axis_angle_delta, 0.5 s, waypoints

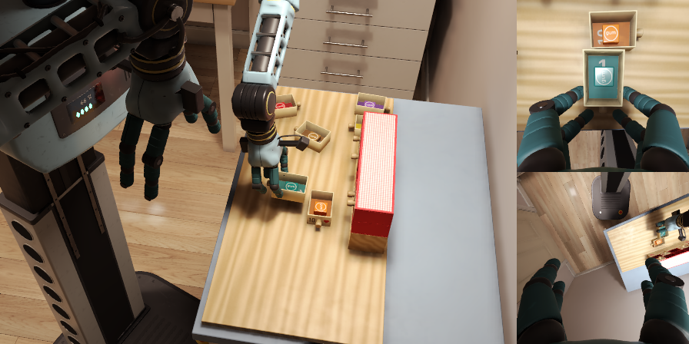R 336 -93 1312, 0 0 -100, 0 100 0, 112, tips 19 -66 131, 19 66 131, -19 66 131, -19 -66 131. L 279 256 879, 17 6 -98, 35 -94 0, 45, tips 18 31 131, 19 -30 131, -19 -21 129, -19 22 130. Base. Camera 718 -492 1873, -36 56 -74, 85 53 -1

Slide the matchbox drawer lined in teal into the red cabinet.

right position: 0.0 0.1 0.0; rotation: 1.00 -0.07 -0.05 0.1
left position: 3.0 16.9 5.7; rotation: 0.43 -0.70 0.57 3.3; gripper: 3.0; thumb: 0.0 -0.7 -0.1; index: 0.0 1.0 -0.2; middle: 0.0 0.1 0.0; ring: 0.0 0.0 0.0
base: 0.0 0.0 0.0
